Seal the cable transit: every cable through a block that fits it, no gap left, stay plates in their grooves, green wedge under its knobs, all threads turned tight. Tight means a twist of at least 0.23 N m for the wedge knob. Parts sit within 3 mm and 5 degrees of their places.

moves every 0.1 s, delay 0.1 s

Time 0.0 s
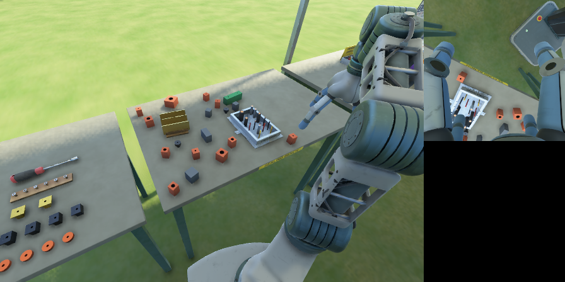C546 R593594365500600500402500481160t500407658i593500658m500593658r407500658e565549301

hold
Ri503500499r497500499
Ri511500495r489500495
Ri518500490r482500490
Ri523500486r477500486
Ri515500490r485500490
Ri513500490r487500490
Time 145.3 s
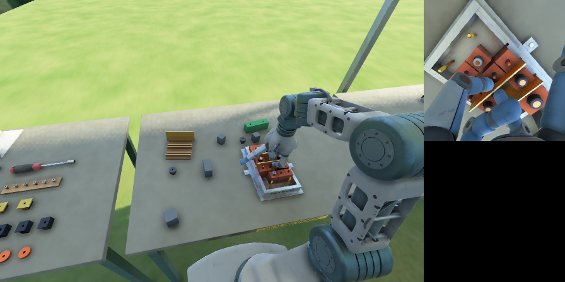C546 R560645367500600503482497598012t500482656i629500633m500513657r524500599e571551299

Rt500502502m500502501
Rt500503501
hold
Rt500502500
hold
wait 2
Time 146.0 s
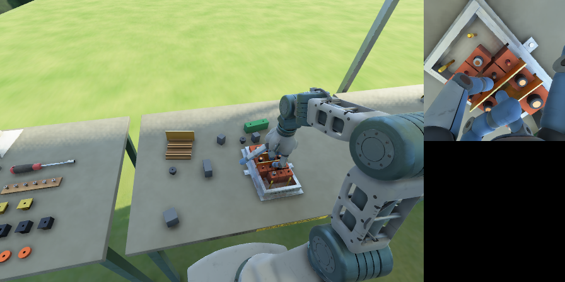C546 R560645367500600503482497598012t500485657i629500633m500516658r524500599e571551299

R500499500t500499500
R500496500
R500488500
R500481500
R500480500
R500484500
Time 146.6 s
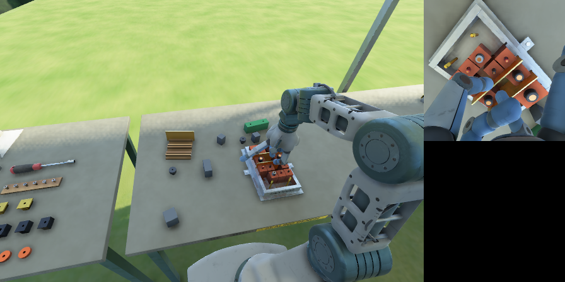C546 R560638367499600504482496598013t500484657i629500633m500516658r524500599e571550297

R500491500
hold
hold
hold
R497494501t500493500i495500505m500507500r457500556
R492487503500501500500r378500557
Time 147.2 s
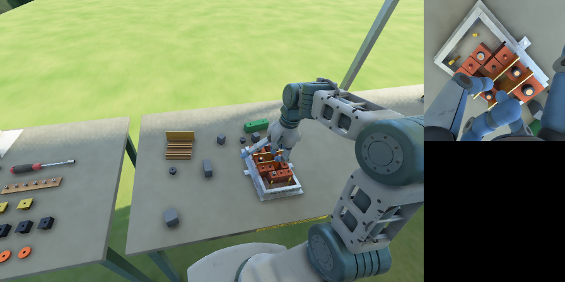C546 R560636367500600503482497598013t500484657i629500633m500516658r523500600e571550296

R478485510500502500500i496500504r364500537
R463487517500502500500r389500496
R449492523499502500500r443500475
R442496525499503500500r477500484
R439499526499503500500r489500491
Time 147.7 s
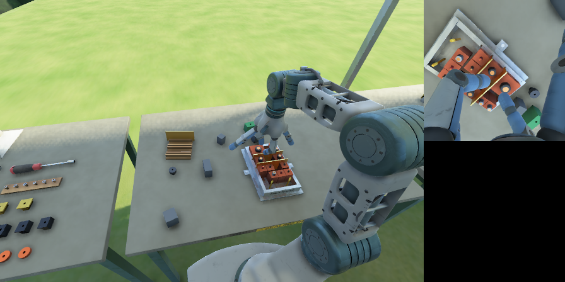C546 R543629374500600503486497599027t500477657i624500638m500523658r384500645e563551307

R439500526500503500500r494500495
R439500526500503501500
R439500527500503501500
R439501527500503500500
R439501526500503500500e458518536
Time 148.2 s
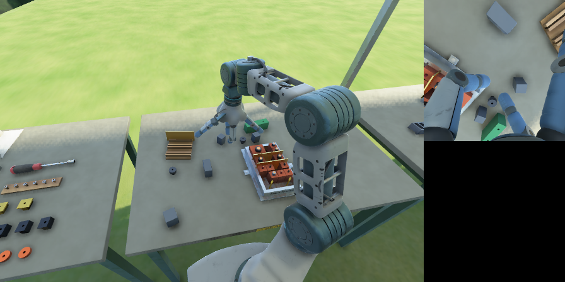C546 R511629388500600501492499600027t500477657i624500638m500523658r376500638e544557327

R439500526500503500500e457522534
R440500526500503500500e453522533
R439502527500503500500
R441505526500503501500
R449510522501503501500
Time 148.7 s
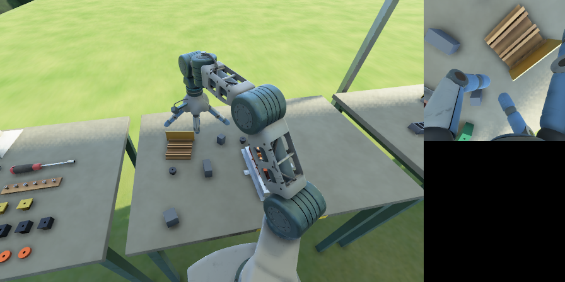C546 R479630402500600500497500600027t500477657i624500638m500523658r376500638e519569346

R461514518501503500500e461518516
R476515511e475510508
R490514505e490504503
R500508502e500500500
Re501499499
